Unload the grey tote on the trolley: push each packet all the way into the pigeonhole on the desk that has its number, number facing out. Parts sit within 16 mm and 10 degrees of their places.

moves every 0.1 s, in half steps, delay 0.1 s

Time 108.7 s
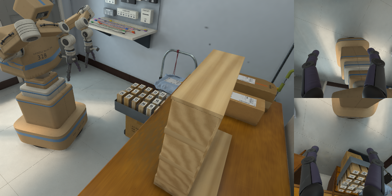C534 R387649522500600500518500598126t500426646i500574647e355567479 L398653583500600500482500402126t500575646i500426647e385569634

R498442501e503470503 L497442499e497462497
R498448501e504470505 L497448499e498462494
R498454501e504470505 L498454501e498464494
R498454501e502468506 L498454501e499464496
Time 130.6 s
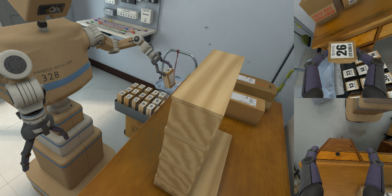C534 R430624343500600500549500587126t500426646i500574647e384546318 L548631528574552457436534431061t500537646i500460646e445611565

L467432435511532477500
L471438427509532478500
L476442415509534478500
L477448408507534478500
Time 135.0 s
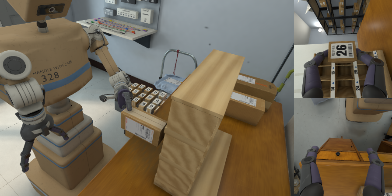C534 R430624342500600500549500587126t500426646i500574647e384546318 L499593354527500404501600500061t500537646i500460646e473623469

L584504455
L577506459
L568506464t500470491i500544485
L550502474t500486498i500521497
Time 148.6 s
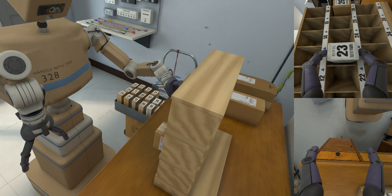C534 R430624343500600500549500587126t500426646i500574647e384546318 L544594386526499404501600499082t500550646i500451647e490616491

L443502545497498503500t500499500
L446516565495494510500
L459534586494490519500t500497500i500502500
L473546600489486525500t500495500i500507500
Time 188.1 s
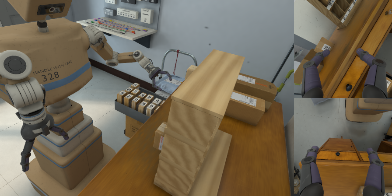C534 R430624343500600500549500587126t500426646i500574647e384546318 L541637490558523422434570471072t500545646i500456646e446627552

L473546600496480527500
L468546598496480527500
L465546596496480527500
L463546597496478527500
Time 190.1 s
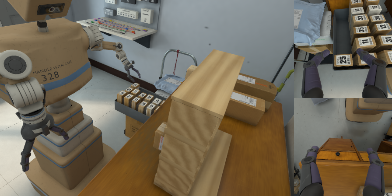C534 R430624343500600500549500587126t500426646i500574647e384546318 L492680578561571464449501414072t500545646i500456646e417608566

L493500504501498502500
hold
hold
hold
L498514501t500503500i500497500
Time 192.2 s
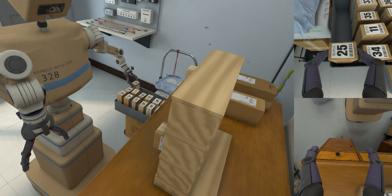C534 R430624343500600500549500587126t500426646i500574647e384546318 L492692579560572464449500414063t500539646i500460646e426612566

L497386499
L497380499
L501380496
L512392485500504494500
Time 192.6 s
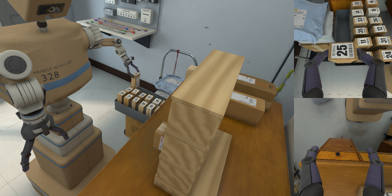C534 R430624343500600500549500587126t500426646i500574647e384546318 L492667579560572465449501414062t500539646i500460646e412604568

L528408469502506487500
L546428449505512477500
L560440429507518470500
L562446422508522468500
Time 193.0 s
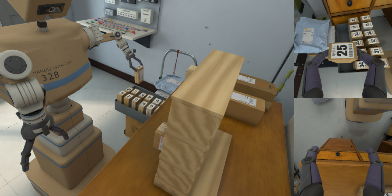C534 R430624343500600500549500587126t500426646i500574647e384546318 L501651570566566463443511418062t500539646i500460646e410605566

L560444416509524465500
L553444412510526467500
L548446410508526468500
L541448408506528468500
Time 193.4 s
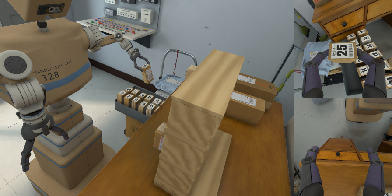C534 R430624343500600500549500587126t500426646i500574647e384546318 L513640552572553455435531431062t500539646i500460646e413612563

L538450407506528468500
L533450404506528468500
L531452399506528468500
L526454396506528468500
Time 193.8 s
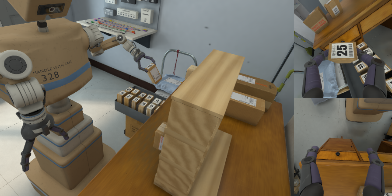C534 R430624343500600500549500587126t500426646i500574647e384546318 L520630531572539443431549446062t500539646i500460646e419617561

L522456396505528471500
L518458397503528472500
L515460394502528470500
L511462391502528470500
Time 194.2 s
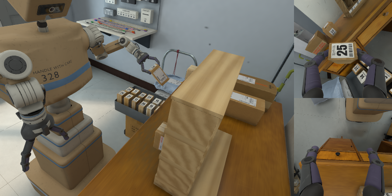C534 R430624343500600500549500587126t500426646i500574647e384546318 L524623512568529432433562459062t500539646i500460646e425621559

L506464388502526470500
L501466390502524470500
L496470387502524470500
L494476388503524472500
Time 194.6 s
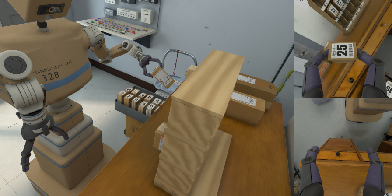C534 R430624343500600500549500587126t500426646i500574647e384546318 L526616489560517421442577472062t500539646i500460646e434626555

L491480387501522472500
L485484387501520472500
L480488386501518472500
L478492385504514473500
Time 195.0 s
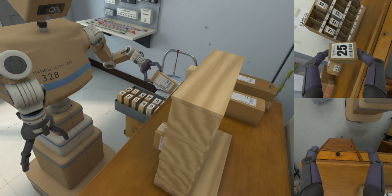C534 R430624343500600500549500587126t500426646i500574647e384546318 L523612465549507413455587481062t500539646i500460646e444631548

L475496388503512478500
L470496386504512480500
L468494386504512480500
L467490389504510480500
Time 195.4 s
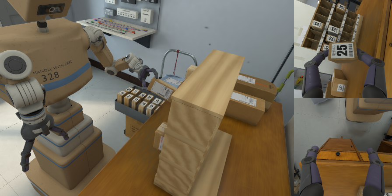C534 R430624343500600500549500587126t500426646i500574647e384546318 L518611441542501409469594487062t500539646i500460646e451638535

L465486391504510480500
L461482391504510482500e519518407
L458478390504510482500
L456472390505508484500
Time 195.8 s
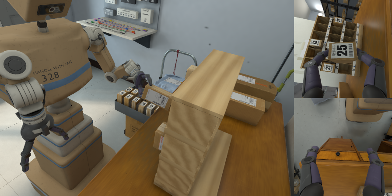C534 R430624343500600500549500587126t500426646i500574647e384546318 L511608418536498407481598491062t500539646i500460646e455642518

L458468394505508484500
L456464396506508485500
L457462398506508485500
L457460405508506487500
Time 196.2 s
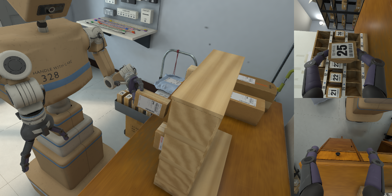C534 R430624343500600500549500587126t500426646i500574647e384546318 L501600393529497404494600495062t500539646i500460646e458642493

L460462412507506489500
L465466427506504492500
L474476448506504494500
L485486474
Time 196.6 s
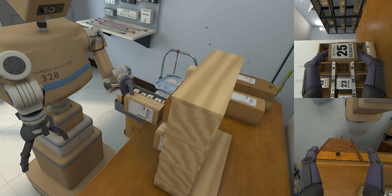C534 R430624342500600500549500587126t500426646i500574647e384546318 L495594379527499404500600499062t500539646i500460646e459638481

hold
hold
L499498503
L503498501
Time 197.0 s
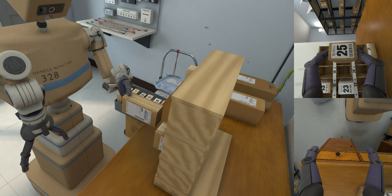C534 R430624343500600500549500587126t500426646i500574647e384546318 L494593377526500403501600501062t500539646i500460646e460637478

L519496494
L537494485497500499500
L551496476
L558496472
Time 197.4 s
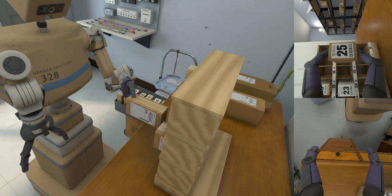C534 R430624342500600500549500587126t500426646i500574647e384546318 L500593373526500403501600500062t500539646i500460646e464634476

L565496467498498501500
L571496461
L576502457
L580506456
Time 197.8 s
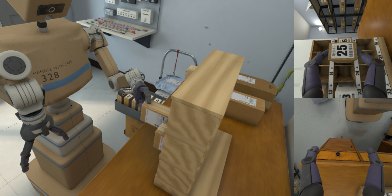C534 R430624342500600500549500587126t500426646i500574647e384546318 L513593366526499403501600499062t500539646i500460646e469629472

L576506462
L563504468t500474494i500538489
L545500476t500491499i500514499
L531498485t500501500i500499500
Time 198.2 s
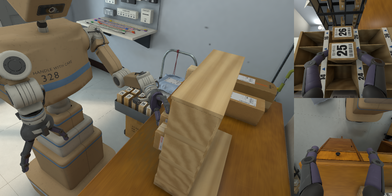C534 R430624342500600500549500587126t500426646i500574647e384546318 L528595357526499403500600499063t500539646i500460646e477618467

L516496492t500503500i500497500
Lt500504500i500496500
Lt500507500i500493500
L497498505t500507500i500495500
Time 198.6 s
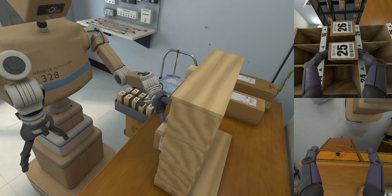C534 R430624342500600500549500587126t500426646i500574647e384546318 L531594355526499404501600499071t500544646i500456647e479614465

L485498511t500504500i500497500
L471500520t500500501
L453502537499498503500t500499500
L445510555497496505500t500499500
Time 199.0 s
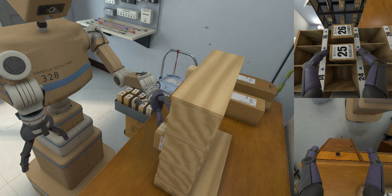C534 R430624342500600500549500587126t500426646i500574647e384546318 L527595358527499404500600499080t500549646i500452647e478617466

L448524577493492511500e440576541
L462536593489488518500i500501500
L477544605487486525500t500495500i500507500
L486546608486484528500t500501500i500501500
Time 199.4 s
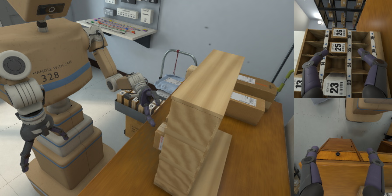C534 R430624342500600500549500587126t500426646i500574647e384546318 L518601374533498406491599494079t500548646i500453647e466632475

L492546608486484528500t500494500i500509500
L497548609486482528500t500501500i500498500
L503548609488482527500
L507550607489484529500
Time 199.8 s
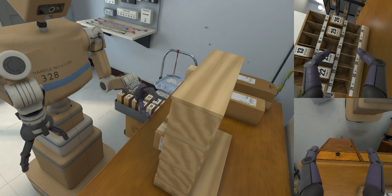C534 R430624343500600500549500587126t500426646i500574647e384546318 L517611396545497411473595483071t500545646i500457647e452643489

L509548607489484531500
L509548609489482531500
L511548608491480530500
L513546607491482530500
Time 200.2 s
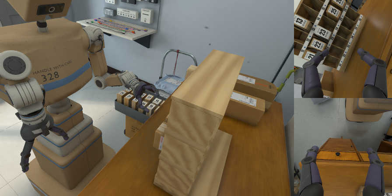C534 R430624343500600500549500587126t500426646i500574647e384546318 L519622421557503418454584472076t500547646i500454647e438647506

L515544607490482533500
L517546606491480535500
L520546603491480535500e475492551
L521544600490480533500
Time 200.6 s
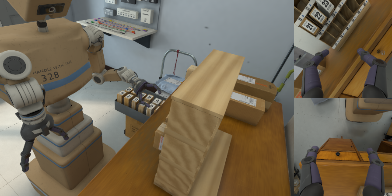C534 R430624343500600500549500587126t500426646i500574647e384546318 L522631440564512424441571461076t500547646i500454647e433646516

L523544600492480532500
L525544599493480534500
L526542595493480534500
L528544594494478534500
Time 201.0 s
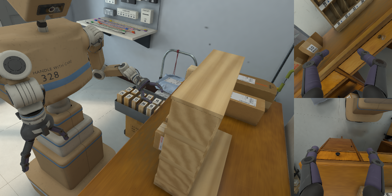C534 R430624343500600500549500587126t500426646i500574647e384546318 L528642463570525433431550447076t500547646i500454647e431642530

L530546589494478534500
L533550590495478535500
L532552588497478535500
L533550584498476532500
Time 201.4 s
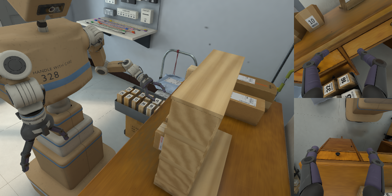C534 R430624343500600500549500587126t500426646i500574647e384546318 L534652479571538442430533437076t500547646i500454647e433639537

L537552585498476532500
L536554581498476532500
L537556578498474532500
L536556576498472532500
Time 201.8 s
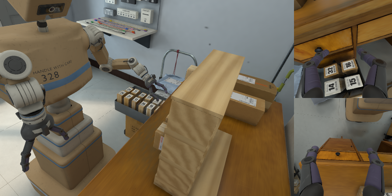C534 R430624343500600500549500587126t500426646i500574647e384546318 L543666499569556454438514423076t500547646i500454647e441635543

L538558574500474530500
L535556566501476527500
L529548554501478523500
L520538540502482518500
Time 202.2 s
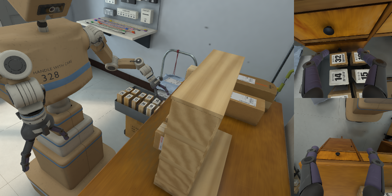C534 R430624343500600500549500587126t500426646i500574647e384546318 L550677511564567464449503414076t500547646i500454647e449633543

L509520520501490510500
L503504509
hold
hold
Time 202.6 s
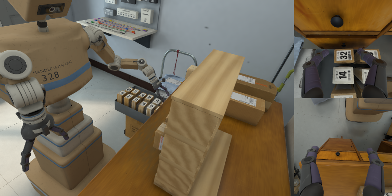C534 R430624343500600500549500587126t500426646i500574647e384546318 L552681516562572468454500411076t500547646i500454647e453632543

hold
L497520499
L497544499
L497562499
L498562501
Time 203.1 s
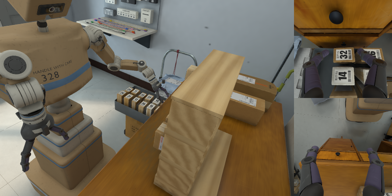C534 R430624343500600500549500587126t500426646i500574647e384546318 L552686516562572468454500411076t500547646i500454647e453633541

L497554499
L498538501t500494500i500506500
L498520501t500488500i500512500
Lt500501500i500512500
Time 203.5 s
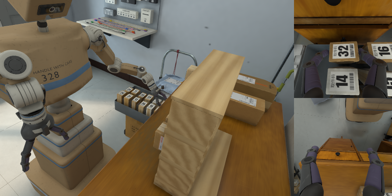C534 R430624343500600500549500587126t500426646i500574647e384546318 L552698516562572468454500411071t500544646i500456647e455634538

L497500499t500495499i500508499
L499498498t500481497i500525495
L499484498t500466493i500539488
L498466501t500465491i500545484
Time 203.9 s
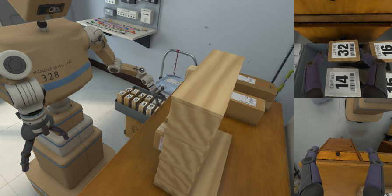C534 R430624343500600500549500587126t500426646i500574647e384546318 L552699515562572468454500411066t500543646i500460647e454634538

L498440501t500464490i500547483
L498420501i500548482
L498398501
L500386500
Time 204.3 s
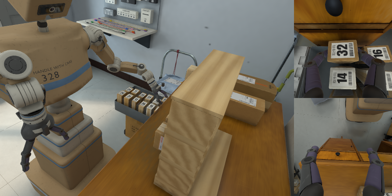C534 R430624343500600500549500587126t500426646i500574647e384546318 L552689516562572468454500411064t500541646i500460646e453633540

L499378498
L498378501
L494392502502504493500
L491406505506506485500
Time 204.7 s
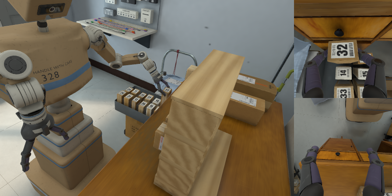C534 R430624343500600500549500587126t500426646i500574647e384546318 L552663516563571469454501411064t500541646i500460646e457627547

L484422508509512476500
L477436508509518470500
L473438507510520467500
L471436508512520466500
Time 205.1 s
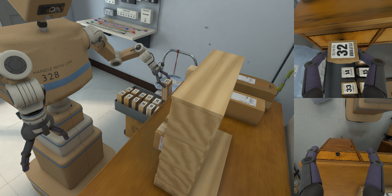C534 R430624343500600500549500587126t500426646i500574647e384546318 L549649517570563467449513415064t500541646i500460646e452627549

L470438504514522466500
L469440502514522468500
L470440500514522468500
L469442496515522470500
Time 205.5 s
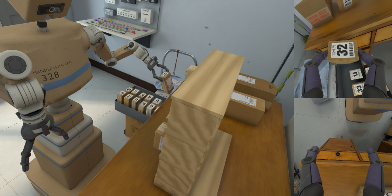C534 R430624343500600500549500587126t500426646i500574647e384546318 L544637518578549461442533425064t500541646i500460646e443628551

L471446489515522470500
L471448482515522470500
L473450477515524470500
L476454472513524470500
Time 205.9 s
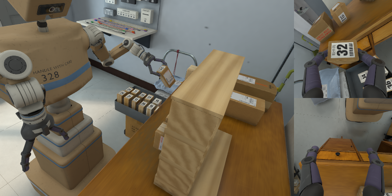C534 R430624343500600500549500587126t500426646i500574647e384546318 L538626516581536454441554440064t500541646i500460646e437629551

L480458465513526470500
L481462456513526470500
L483466449511526471500
L484470446509526471500
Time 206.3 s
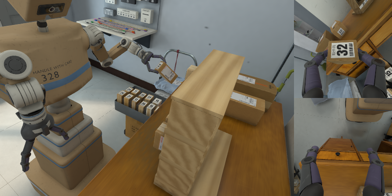C534 R430624343500600500549500587126t500426646i500574647e384546318 L533616507577523441446573458064t500541646i500460646e436631550

L484476440509528470500
L483484430509528470500
L484492421509528470500
L483498413509528471500
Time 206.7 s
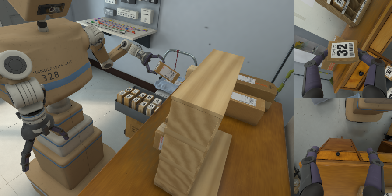C534 R430624343500600500549500587126t500426646i500574647e384546318 L530613496570514430455584471064t500541646i500460646e437633547

L479508401509528471500
L475516395509528471500
L474520391508526474500
L474518391509524476500
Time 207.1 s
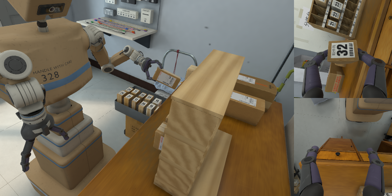C534 R430624343500600500549500587126t500426646i500574647e384546318 L526614475557506418469594485064t500541646i500460646e440637540

L474518386507522478500e525524443
L475516390506522479500e528522438
L477514388506522479500
L479510387506520479500
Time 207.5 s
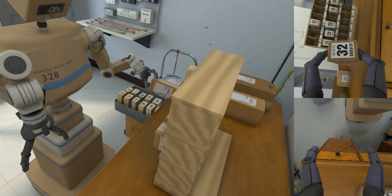C534 R430624343500600500549500587126t500426646i500574647e384546318 L521618452544501410483598493064t500541646i500460646e445642529

L483508388506520481500
L489504398505518484500
L493502418506514487500
L496500438506510492500
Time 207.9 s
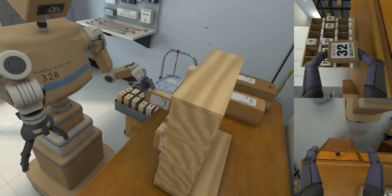C534 R430624343500600500549500587126t500426646i500574647e384546318 L518620427529499404498600499064t500541646i500460646e454643514

L497498467
hold
L498498501500500500500
hold
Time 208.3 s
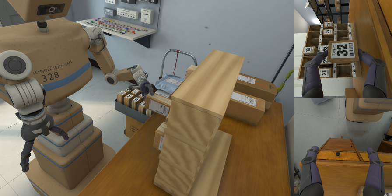C534 R430624343500600500549500587126t500426646i500574647e384546318 L517621420526501404500600501064t500541646i500460646e456643512

hold
L499496503499500498500
hold
L509496497
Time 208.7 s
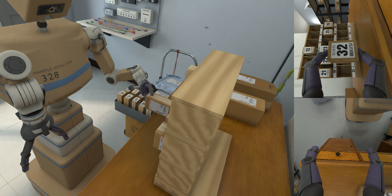C534 R430624343500600500549500587126t500426646i500574647e384546318 L517621421526501403501600501064t500541646i500460646e456643512

L529496486
L545494478
L554494473
L561494467
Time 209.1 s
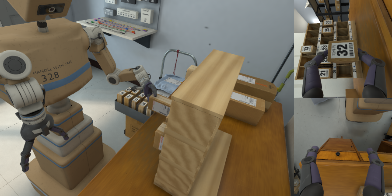C534 R430624343500600500549500587126t500426646i500574647e384546318 L524620417526500403501600500064t500541646i500460646e463640508

L567496460
L574498458
L581502453
L579506454
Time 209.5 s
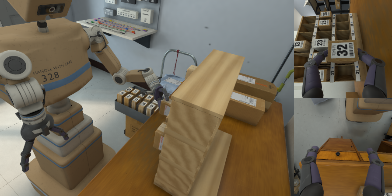C534 R430624343500600500549500587126t500426646i500574647e384546318 L539620408526500403501600500064t500541646i500460646e476632500

L571506459
L556502471t500482497i500526495
L541498478t500499500i500501500
L523496488t500502500i500498500
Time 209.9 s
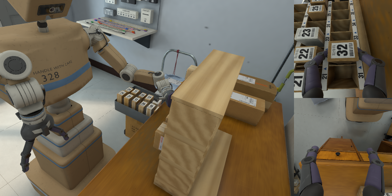C534 R430624343500600500549500587126t500426646i500574647e384546318 L551622401526500403501600500065t500541646i500460646e485623494

L509496495t500504500i500497500
L502496499t500507500i500493500
Lt500506500i500493500
L491498505i500495500
